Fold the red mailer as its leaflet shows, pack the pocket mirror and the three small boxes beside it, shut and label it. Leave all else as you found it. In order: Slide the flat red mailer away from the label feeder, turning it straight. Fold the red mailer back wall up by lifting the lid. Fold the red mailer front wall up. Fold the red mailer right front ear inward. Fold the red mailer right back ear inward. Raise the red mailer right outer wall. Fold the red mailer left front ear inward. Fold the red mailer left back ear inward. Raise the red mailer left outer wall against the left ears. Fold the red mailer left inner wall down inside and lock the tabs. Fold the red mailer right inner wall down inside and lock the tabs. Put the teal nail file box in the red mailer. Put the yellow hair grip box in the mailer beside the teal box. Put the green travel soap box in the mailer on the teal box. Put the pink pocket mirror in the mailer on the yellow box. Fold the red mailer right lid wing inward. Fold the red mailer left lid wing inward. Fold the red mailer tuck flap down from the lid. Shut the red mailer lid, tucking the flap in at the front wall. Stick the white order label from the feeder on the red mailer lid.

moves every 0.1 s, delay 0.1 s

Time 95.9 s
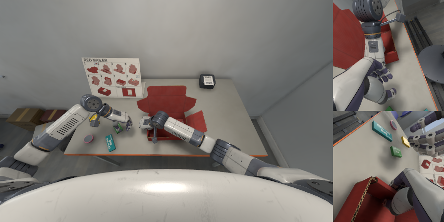C556 R470671332507597525401503513005t513531624i521549625m504552624r488555621l472557609e562624280 L440646318488597478405483475023t515472625i521434625m504434625r488433621l472431609e379601257 E500556

R499507516 L501501530501505500500
R499508507 L501501527501505500500
R501509501t501524491i498483492m501492496r500498500l500499500 L500500520
R502509499t502528489i498482491m501491495
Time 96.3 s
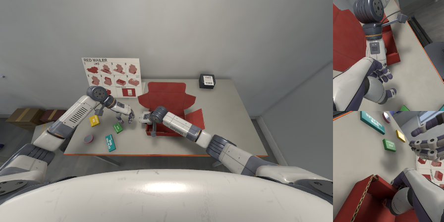C556 R468672340506597525401502517004t513531624i521549625m504552624r488555621l472556609e559622283 L440646329487597479403483481023t515472625i521434625m504434625r488433621l472431609e385603268 E500556

Rt503532486i498480489m501490494r501497499l500498499
Rt503534485i497480489r501497499 L500501501
hold
hold
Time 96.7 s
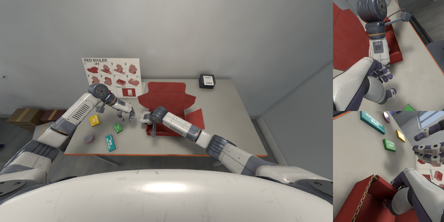C556 R468672340506597525401502517004t513531624i521548625m505551623r488553621l472555609e558622284 L440646333486597480403482482023t515472625i521434625m504434625r488433621l472431609e386603270 E500556

hold
L499501502
hold
hold
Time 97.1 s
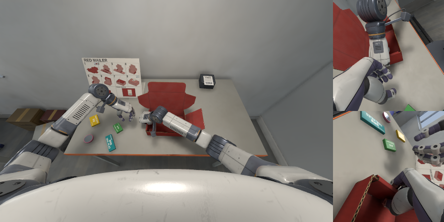C556 R468672340506597525401502517004t513531624i521548625m505551623r488553621l472555608e558622284 L440646333486597480403482482023t515472625i521434625m504434625r488433621l472431609e386603270 E500556

hold
R502505499t501518494i498490495m500495497r500499499
R502502499t500499500i500499500m500499500r500499500l500499500
R503499499t500498500i501502500m500502500r500502500l500502500
R504497499t500496500i501503500m500504500r500504500l499504500 L500500501
R503496499t500492500i501515499m500509500r500509500l499510500
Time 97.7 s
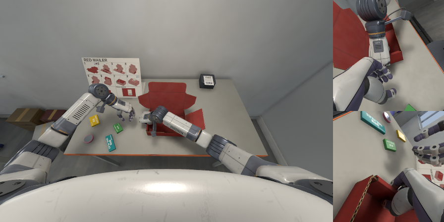C556 R469672340507597525401503516008t514528624i521549625m505552624r488554621l472555609e559622283 L440646333486597480403483482023t515472625i521434625m504434625r488433621l472431609e387603270 E500556

R502496499t501480499i502535498m500522501r500520501l499522501
Rt502482500i500532498
Rt501492500i499518499m500516501l501515500
Rt501501501i499503501m499509501r500509500l501508499
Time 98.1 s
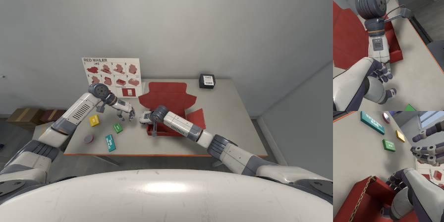C556 R470671340507597525401502517052t515510624i522581624m505573624r488573622l471577610e560622283 L440646333486597480403482482023t515472625i521434625m504434625r488433621l472431609e387603270 E500556

hold
Ri500499501
R500499500t500501500m500501500 L500499500
hold
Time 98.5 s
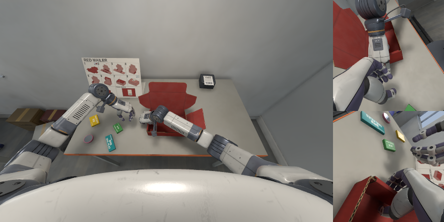C556 R470671340507597525401502516053t515512625i521580625m504580625r488580622l472583609e560622283 L440646333486597480403482482023t515472625i521434625m504434625r488433621l472431609e387603270 E500556

Re500507500 Le500506501
R500500500e501512501 Le499510502
Re502515503 Le498513503
Re502515505 Le497512504
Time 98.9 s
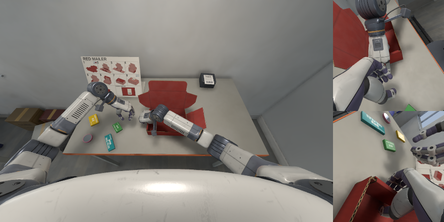C556 R470667340506597525401502516052t515513625i521580626m504580625r488581622l472583609e560621283 L440643333486597480403482482023t515472625i521434625m504434625r488433621l472431609e387602270 E500556

Re502516505 Le498514505
Re501517505 Le498515505
Re501518505 Le498515505
Re501518506 Le498515506
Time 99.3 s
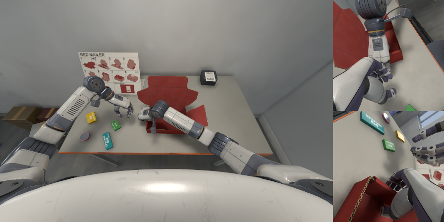C556 R470659340506597525401502517052t515513625i521580626m504580625r488581622l472583609e561619285 L440635333486597480403483482023t515472625i521434625m504434625r488433621l472431609e385600272 E500556

Re501516506 Le498514506
Re500514505 Le499513505
R500500500e500512504 Le499511504
R500501500e500510503 Le499509504
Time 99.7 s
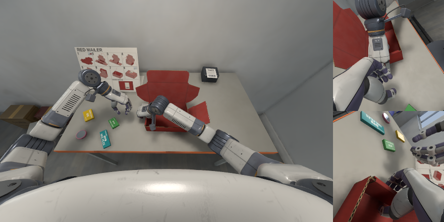C556 R470652340506597525401502517052t515513625i521580626m504580625r488581622l472583609e561619288 L440628333486597480403482482023t515472625i521434625m504434625r488433621l472431609e385598274 E500556

Re500507503 L500501500
hold
hold
hold
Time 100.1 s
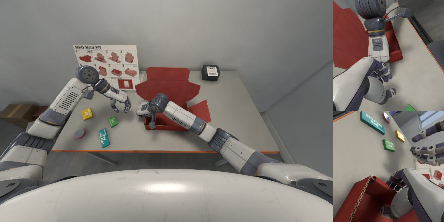C556 R470648340506597525401502517052t515513625i521580626m504580625r488581622l472583609e561618289 L440624333486597480403482482023t515472625i521434625m504434625r488433621l472431609e384597275 E500556

hold
R500487499
R500472500
R500459500
R504458499500500501500
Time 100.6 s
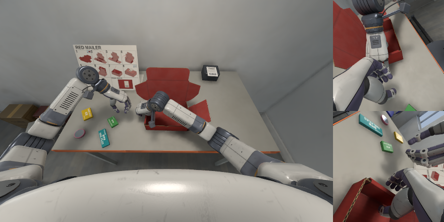C556 R470643340506597525401502517052t515513625i521580626m504580625r488581622l472583609e560617290 L440624333486597480403482482023t515472625i521434625m504434625r488433621l472431609e384597275 E500556

R518463496499499504500 L501500500
R535473493498499507500 L504500500500501501500
R549480491498498509500 L520501500502505504500
R554482490498498510500 L537503500504510508500
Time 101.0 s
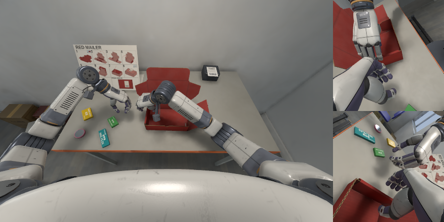C556 R474629339503597524401499516052t515513625i521580626m504580625r488581622l472583609e567614293 L441624333486597480403483482023t515472625i521434625m504434625r488433621l472431609e385597275 E500556

R555483489497498511500 L550504501506513510500
R554484490497498511500 L553505502506513512500
R556485493497497511500e550497470 L549509501505511513500
R556487496498497511500 L540512501503507514500e533499529
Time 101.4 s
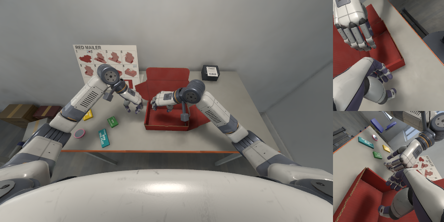C556 R497621334486597521402483513052t515513625i521580626m504580625r488581622l472583609e588615283 L458626334471595490405470496023t515472625i521434625m504434625r488433621l472431609e396600286 E500556

R557488498498498511500 L525513501501503511500e520495520
R556489499497498510500 L511511501e507494510
R555489500497498510500 L502509500500500501500e500498502
R555490500497498511500 L499508500
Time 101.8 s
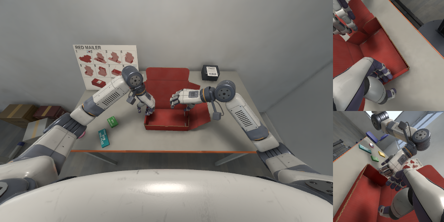C556 R517616332472594518405470511052t515513625i521580626m504580625r488581622l472583609e606611270 L468629335456590495410456501023t515472625i521434625m504434625r488433621l472431609e405598295 E500556

R557492500497497511500 L499509500500500501500
R558495501497497511500 L498511500
R556500504497498511500 L496514500500500502500
R555507506497498511500 L494517500i501495502m500495502
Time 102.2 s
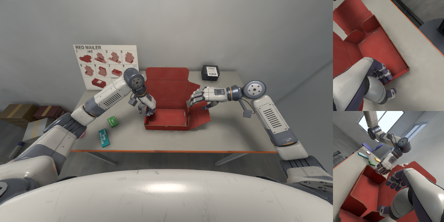C556 R540611333457589514411456509052t515513625i521580626m504580625r488581622l472583609e617607259 L469632335456590495410456501021t515472625i521437624m504436624r488433621l472431609e405599295 E500556

R552515507497497511500 L493519500499500502500i501491503m500492504
R548522507497497510500 L494520500i501486504m499488505
R541528507497497509500 L495518500498500502500i501481505m499485506
R531530506497498507500 Li501476507m499481508
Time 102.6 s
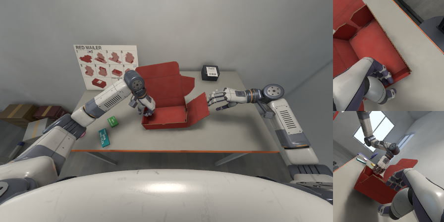C556 R564615335442581509420441507052t515513625i521581626m504580625r488581622l472583609e619607254 L468635336455589496411455500010t515472625i520449620m504445620r488433621l472431609e405599295 E500556

R517522505498499505500 L497514500i501471507m499477509
Li502468508m499475510
Li502464507m499472510
Li502461507m499470510
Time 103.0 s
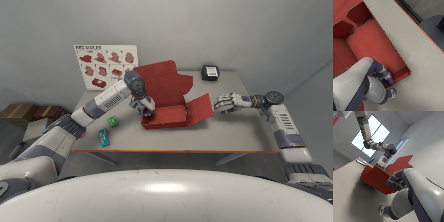C556 R572623336435576507425435507052t515513625i521580626m504580625r488581622l472583609e617609255 L467635336454588496411454500010t515472625i520449620m504445619r488433621l472431609e404599295 E500556

Li502459506m500469510
Li502457505m500468510
L498518500498500501500i503457504m500468509
R499503505 Li503457503m500468509
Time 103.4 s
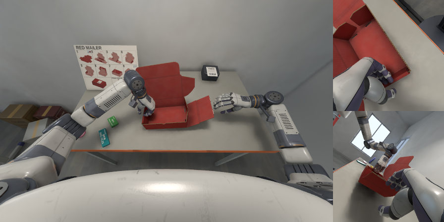C556 R572623336435576507424435507052t515513625i521580626m504580625r488581622l472583609e617609256 L467634336454589497411454500015t515472625i520445622m504440621r488433621l472431609e404599296 E500556

R499503507 Li503458503m499468508
R499503507
Lm499469508
hold
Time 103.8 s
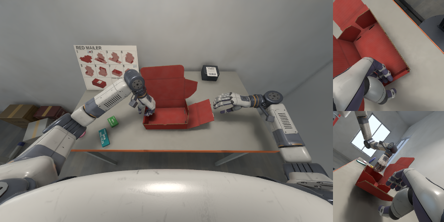C556 R572623337435576507424435507052t515513625i521580626m504580625r488581622l472583609e616609257 L468633336454589497411454500019t515472625i521441623m505436622r488433621l472431609e404599296 E500556

hold
hold
Lm498472507
hold
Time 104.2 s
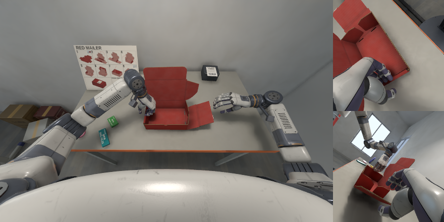C556 R572623337435576507424435507052t515513625i521580626m504580625r488581622l472583609e616609257 L468633337455589498411455500021t515473625i521439623m505435623r488433621l472431609e404599296 E500556

Lm498473507
Lm498474507
Lm498475507
L492523501
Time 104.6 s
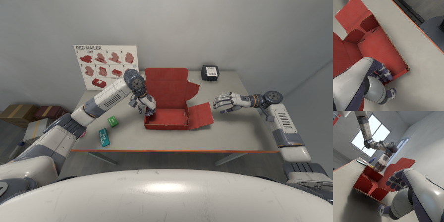C556 R572623337435576507424435507052t515513625i521580626m504580625r488581622l472583609e616609257 L468633337455589498410455500022t515473625i521438624m504434623r488433621l472431609e404599296 E500556

L493519500m498476508
R499502505 L495513500498500502500m498477508
R500504505 L497508500499500501500m498479507
R504509506500499503500 L501503500499499500500i503472501
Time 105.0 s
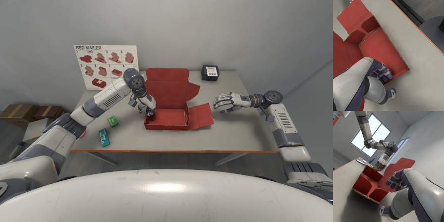C556 R572623337436576507424435507052t515513625i521580626m504580625r488581622l472583609e616609256 L469632336456590498410456500034t515473625i522415627m504433625r488433621l472431609e405599296 E500556

R513519508500497509500 L507497498499497499500i499519500m498479506
R518529510501496514500 L518496496499495496500i498528500
R515536510501497515500 L531500493498492491500i498524499m500503499
R508535507501498514500 L538505491498489488500m502517496
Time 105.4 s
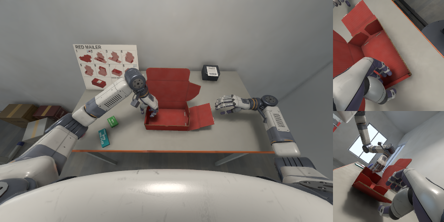C556 R577631339425566505434425504052t515513625i521580626m504580625r488581622l472583609e613611260 L474630333460591495409460496038t515473625i522427627m502414631r488433621l472431609e406599295 E500556

R499527503501498509500 L537512490498489488500i499504499m502518495
R494517501500499504500 L529520494498491490500
R495508500500500501500 L517535500497495494500
R498503500 L506544505497498498500
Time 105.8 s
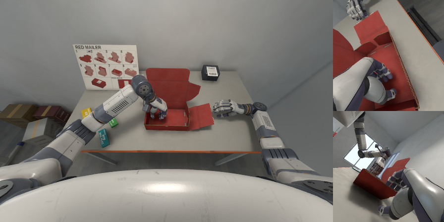C556 R577641340418557503443418503052t515513625i521580626m504580625r488581622l472583609e606613269 L488637330475596488405473484025t515473625i521433625m504433626r488433621l472431609e412606292 E500556

L501541505496499499500
L500530505495498499500
L500519504491497498500
L500510503488497498500
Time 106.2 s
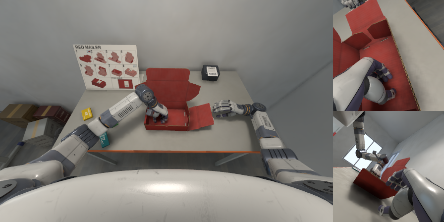C556 R576641340418557504443418502052t515513625i521580626m504580625r488581622l472583609e605613269 L489651332477595480405474484024t515473625i521433625m504434625r488433621l472431609e414610289 E500556

L499506503487497498500
L498506502488497499500r499498502
Lm500496502r499496502
Lm500495502r499495503
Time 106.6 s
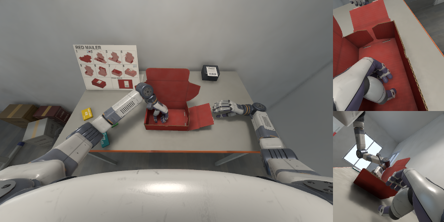C556 R576641340418557504443418502052t515513625i521580626m504580625r488581622l472583609e605613269 L490651333482592465404475484023t515472625i521433625m504436624r488437619l472431609e418610291 E500556

Lr499494503
Lm499495502r499493503
Lm499494502r499493504
Lr499492504
Lr499491504
R500500499 Lm500494502
Lr498490504
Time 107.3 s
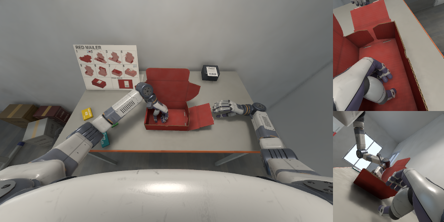C556 R576641340418557504443418502052t515513625i521580626m504580625r488581622l472583609e605613269 L490651333482592466404475484023t515472625i521433625m504435625r488436620l472431609e418610292 E500556

Lr498489504
hold
R500501501 Lr498488504
Lm500495502
R495501500 Lr498487504
R484500500
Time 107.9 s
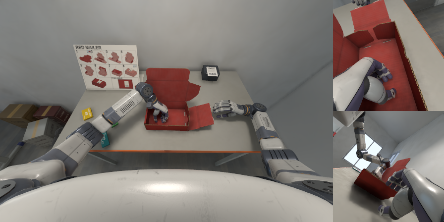C556 R576641340418557504443418502052t515513625i521580626m504580625r488581622l472583609e606613268 L490651333482592466404475484024t515472625i521433625m504434625r488436621l472431609e418610292 E500556

R472500499500501500500 Lm500495502r497486504
R464499499
R456503498499501500500m500503502e490513485 Lr497484504
R452504499m500504502
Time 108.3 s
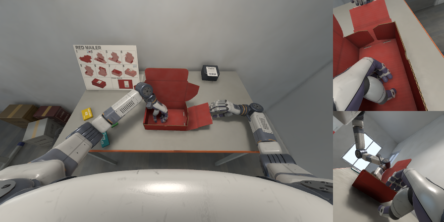C556 R569639339418556506444417502050t515513625i521579625m504577624r488581622l472583609e603617265 L489651334481592466405475483023t515472625i521433625m504435625r487438621l472431609e417610292 E500556

R452500499499500500500 Lr498481505
R454494500499500502500i500501500m500504502 Lm500493503r499480504
R460488501500500503500 Lr499479504
R461489502500500502500i500499500 Lr499479504
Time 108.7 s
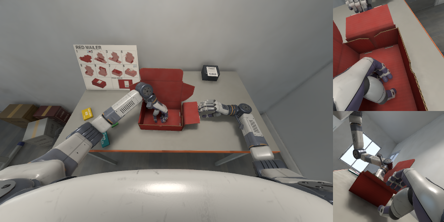C556 R552637338416555506445416504053t515513624i521582625m504581625r488581622l472583609e599621260 L490651333482592466405475483024t515472625i521433625m504434625r487437621l472431609e418610292 E500556

R459495502500500499500 Lr499478504
R458502502499500494500m500504502 L499509499
R461507501498499489500e497501501 Lm499493502r498477504
R468511501497499483500i500497501r499498500
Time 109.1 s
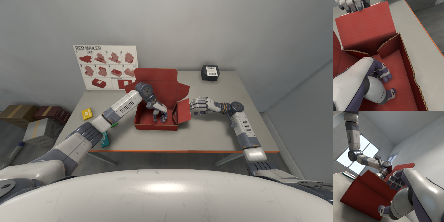C556 R538631340416553507447415503053t515513624i521583625m504579625r488582621l472583609e594624260 L489651334481592466405474483023t515472625i521433625m504435625r488436621l472431609e417610292 E500556

R473514501497499479500i501492501 Lm499492502r498476504
R476515502498500476500i501489501
R476518501497499475500i501487501m501502500 Lr498475504
R478519501497499475500i502488502m501504500 L499509502496500500500
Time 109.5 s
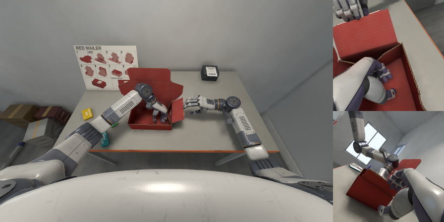C556 R532632341428569506431428505055t515513624i519586624m504579626r487580621l472583609e597622262 L488651334481592467405475483024t515472625i521434625m504433626r488435621l472431609e416611292 E500556

R480518500497499475500i502494501m500509501r500504501 Li501500500r498475503
R485512501499499477500i501501500m500514502 L501509501
R495508503499500478500i500505500m500501500
R497509502498500479500i500506500m500498500 Lm500495501r497476503
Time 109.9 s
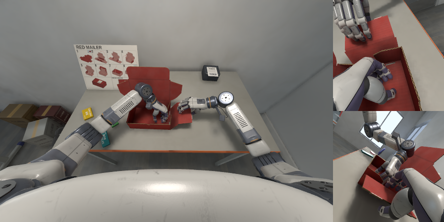C556 R527638339453588503412453506051t515513624i521574626m504583626r487581622l472583609e601618266 L490651334483593467404476483025t515472625i521434625m504432626r488433621l472431609e418610291 E500556

R496510503498500479500m500496500 Lm500496501
R495513502498500479500t500501500
R495513503499500481500 Lm500497501
R496512502499500483500t500502500 Lm499498501
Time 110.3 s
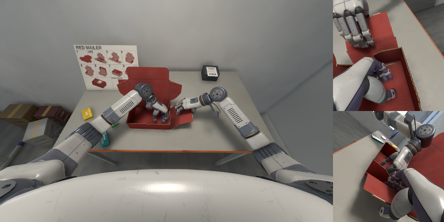C556 R526641340481598502402481507055t515512624i521581626m504582626r487581622l472583609e602614274 L489651334482593467404476483025t515472625i522434625m504431626r487432621l472431609e418610292 E500556

R496513502498500486500t500505500r500495500l500495500 Lm499499501
R495512502498500491500t501512500i500496499m500497499
Lm499500500
Ri500497500 Lr498479503
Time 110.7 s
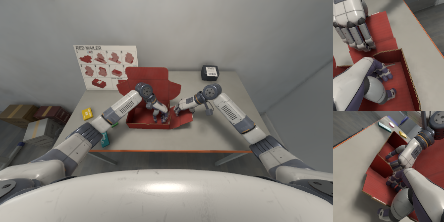C556 R526643340499600501400499507059t515507623i521580625m504582626r487578622l472579609e599612279 L489651334482593467404476483025t515472625i522434625m504431626r487431621l472431609e417610292 E500556

hold
Lm501500500r498480504
hold
Rt500499501i500503500m500501501r500504500l501504500 Lm501501499r498481504
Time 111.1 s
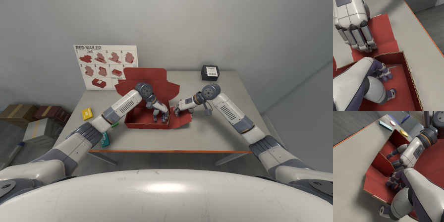C556 R526644340500600501400500507049t515514624i521578625m504580625r487577622l472578609e599612279 L489650334483593466404476483025t515472625i522434625m503432626r488431621l472431609e418610292 E500556

R498503501t499497501 Lm500502499
Rt499496501i500502500l500504500
Lr497482504
hold
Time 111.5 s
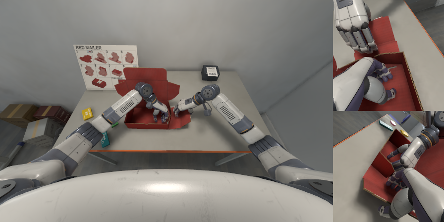C556 R526644340500600501400500507053t515512625i521580625m504581626r487580622l473582609e599612279 L490650334483592466404476483024t515472625i522434625m504433625r488432622l472431609e418610292 E500556

Rt500501500
Lr497482503
Rt500502499
Rt500503499
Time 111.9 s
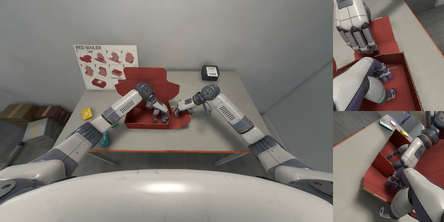C556 R526645340500600500400500507054t515511625i521580625m504581626r487580622l472583609e599612279 L490650334483592466404476483024t515472625i522434625m504433625r488432622l472431609e418610292 E500556

hold
Lr497482503
Lr497483504
hold
hold
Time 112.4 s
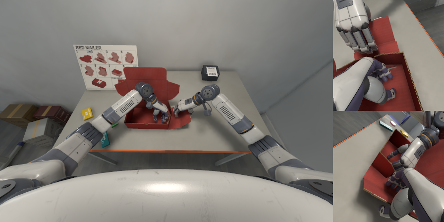C556 R526645339500600500400500507052t515513624i521580625m504581626r487580622l472583609e599612279 L490650334483592466404476483024t515472625i522434625m504433625r487432622l472431609e418610292 E500556

R502503501501500500500t501501501i500498500m500497500r500497500l500496500
R504504500502500499500t500500501i500495500m500495500r500495500l500493500
R506505500504500499500m500495500r500495500
R506505500504500499500i500495500m500494500r500494500l500494500 Lr497483503
R507505500505501499500i500495500m500494500r500494500l500494500
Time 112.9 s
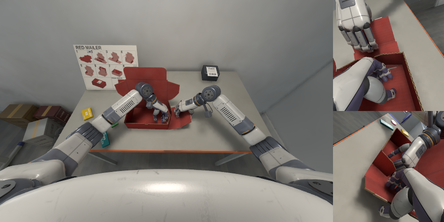C556 R527645339500600503400500507049t515513625i521576625m504576626r487576622l472577609e600612277 L490650334483592466404476483024t515472625i522434625m504433625r487433622l472431609e418610292 E500556

R508505500505501499500i500495500m500494500r500494500l500494500
R509506500504500499500i500495500m500499500r500494500l500495500
R509506500504500499500i500495500m500499499r500494500l500495500 Lr497484504
R508505501504501500500t501509499i500496499m500496499r500497500l500498500
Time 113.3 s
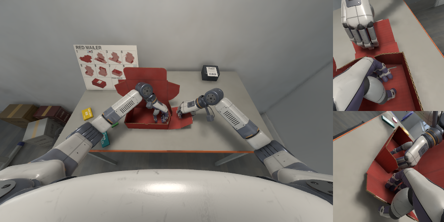C556 R530647339501600510400501507044t515513625i521572625m504572626r487570622l473570609e604612274 L490650334483592466404476483024t515472625i522434625m504433625r487432622l472431609e418610292 E500556

R506503501503501503500
R504502501501500506500t501509499i499494499m500495499r500499500l500499500 Lr498484504
R504502501500500507500t500505499i499493499m500494499r500498500l500498500
R504502501500500508500t500504500m500494499r500497500l500497500
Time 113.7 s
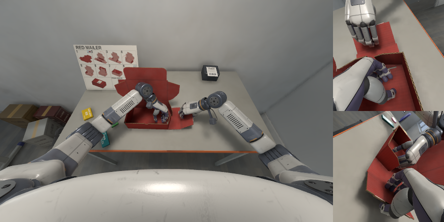C556 R532648339497599514400496508035t515520624i521570625m504571626r487566622l473567609e606612270 L490650334483592466404476483024t515472625i522434625m504433625r487432622l472431609e418610292 E500556

R503501501501500508500t499503500i500494499m500495499r500497500l500497500
R502501501501500507500t499503500i500495499m500495499r500497500l500497500 Lr498485503
R502501501500500507500t499504499i500495499r500497500
R502501502500500507500i500495499m500496499l500498500
